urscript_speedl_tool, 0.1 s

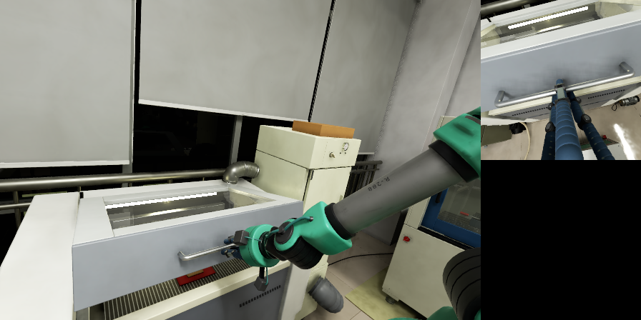R 22 431 605, -46 58 67, 55 -40 73, 22. Camera 710, 3 23 97, 99 -13 0

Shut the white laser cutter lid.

speedl(in_tool([-0.148, -0.088, 0.119, -0.05, 0.05, 0.00]), a=5)
rq_move(229)
